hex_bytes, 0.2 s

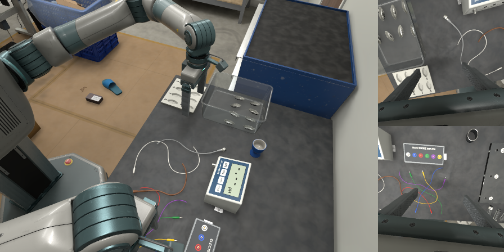R -85 551 83, 0 100 0, -43 0 -90, 128. L 45 604 587, 0 100 0, -44 0 -90, 116. Camera 760, 4 79 61, 100 -5 0

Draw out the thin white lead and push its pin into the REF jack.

8007FF80080080080000079F92086E7FC7FC932300
